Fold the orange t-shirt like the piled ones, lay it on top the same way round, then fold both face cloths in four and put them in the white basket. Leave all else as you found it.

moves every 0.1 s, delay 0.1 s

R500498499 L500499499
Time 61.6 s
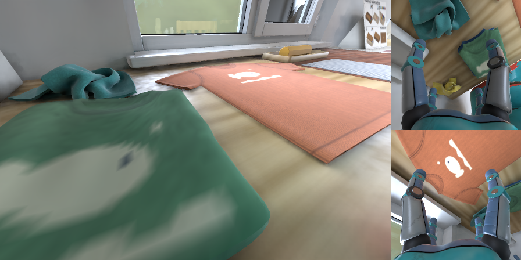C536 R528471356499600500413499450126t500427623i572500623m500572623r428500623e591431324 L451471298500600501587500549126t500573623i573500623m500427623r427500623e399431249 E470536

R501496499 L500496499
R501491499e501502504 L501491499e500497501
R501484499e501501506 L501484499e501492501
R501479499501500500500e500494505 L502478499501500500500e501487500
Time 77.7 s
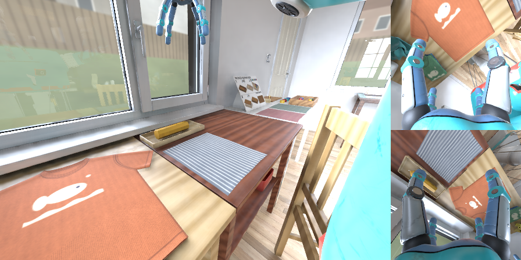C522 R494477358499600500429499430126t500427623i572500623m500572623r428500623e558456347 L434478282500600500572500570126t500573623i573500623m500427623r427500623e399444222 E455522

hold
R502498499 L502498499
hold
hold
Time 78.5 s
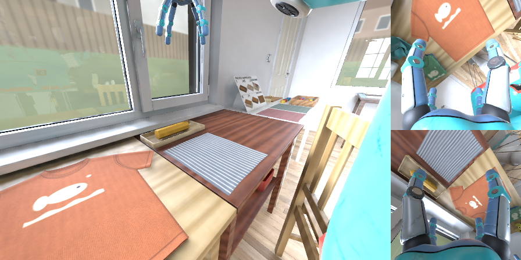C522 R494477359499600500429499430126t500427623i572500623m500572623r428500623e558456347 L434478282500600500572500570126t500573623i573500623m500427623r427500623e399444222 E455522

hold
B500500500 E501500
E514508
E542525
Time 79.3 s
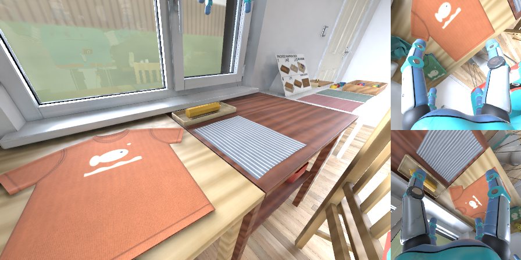C531 R527474356499600500413499450126t500427623i572500623m500572623r428500623e586453329 L450475298500600500587500549126t500573623i573500623m500427623r427500623e401441248 E470531

E574546
hold
hold
hold
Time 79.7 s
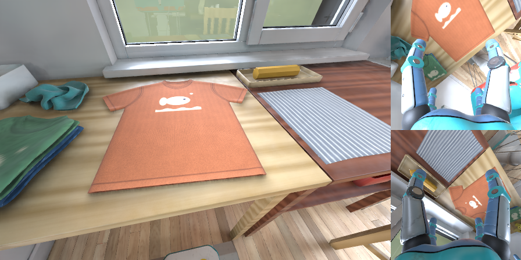C544 R571469340499600500401499485126t500427623i572500623m500572623r428500623e617448293 L478470313500600500599500515126t500573623i573500623m500427623r427500623e415436284 E491544

hold
hold
hold
hold
B502500504
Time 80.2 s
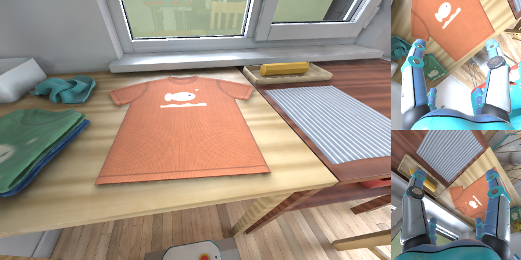C545 R573469338499600500401499487126t500427623i572500623m500572623r428500623e618448291 L480470313500600500599500513126t500573623i573500623m500427623r427500623e416436286 E492545

B506500516
B512501533
R498499501 B518502547
L498500502 B522503554
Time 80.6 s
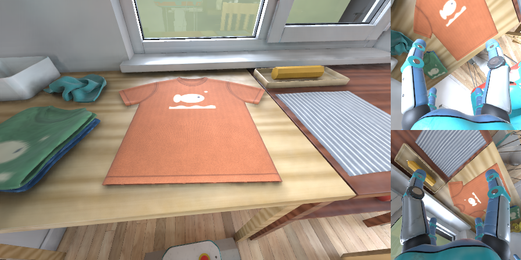C545 R573469338499600500401499487126t500427623i572500623m500572623r428500623e619448288 L480469313500600501599500513126t500573623i573500623m500427623r427500623e417436287 E492545

L498500501 B523504555
R500499499 B523506547
B520509531
B515510516
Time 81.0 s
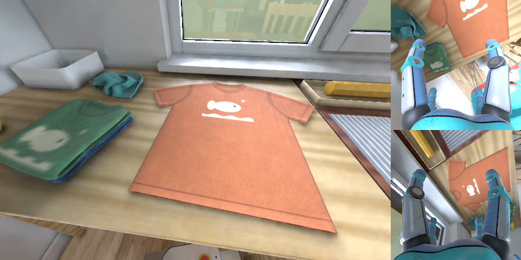C545 R573469339499600500401499487126t500427623i572500623m500572623r428500623e619448288 L480470313500600500599499513126t500573623i573500623m500427623r427500623e417436286 E492545

R503498498 L503498499 B508512500
B506512489
L502497495 B510512478
B516511459
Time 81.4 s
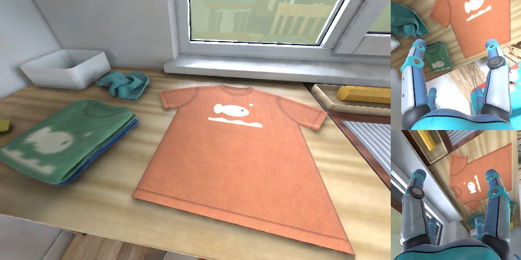C545 R573469338499600500401499487126t500427623i572500623m500572623r428500623e618448291 L480469313500600501599500513126t500573623i573500623m500427623r427500623e416436286 E492545

R499501503 L499501504 B522511436
R502500499 B526509419
L502498499 B527507413
R501499499 B526504418
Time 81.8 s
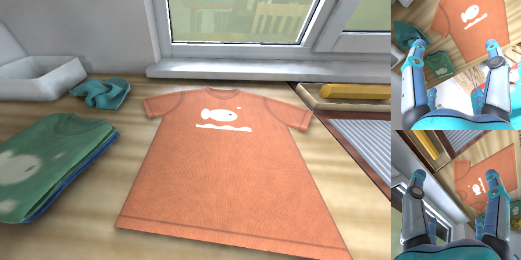C545 R573469338499600500401499487126t500427623i572500623m500572623r428500623e616448293 L480470313500600500599500513126t500573623i573500623m500427623r427500623e414436282 E492545

B522502432
B515500452
R500497498 L500498497
R499497498
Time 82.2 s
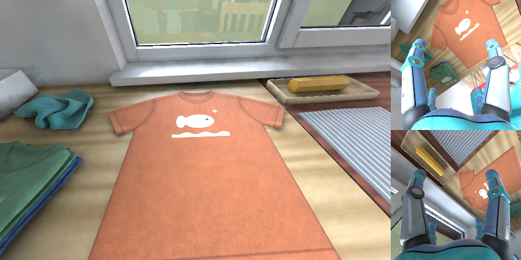C545 R574469338499600500401499487126t500427623i572500623m500572623r428500623e618448291 L480470313500600500599500513126t500573623i573500623m500427623r427500623e416436284 E492545

R498498499 L498498497
R499499500
hold
hold
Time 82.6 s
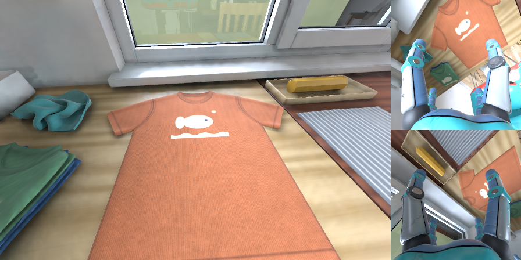C545 R573469338499600500401499487126t500427623i572500623m500572623r428500623e618448291 L480470313500600500599500513126t500573623i573500623m500427623r427500623e416436285 E492545

hold
hold
hold
B500500500
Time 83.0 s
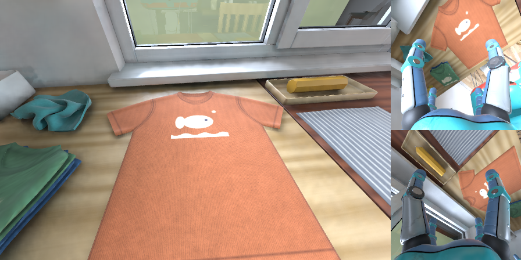C545 R573469338499600500401499487126t500427623i572500623m500572623r428500623e618448291 L480470313500600500599500513126t500573623i573500623m500427623r427500623e416436286 E492545

Li504500498r496500498
Li512500494r488500494
Li515500492r485500492
Li513500492r487500492
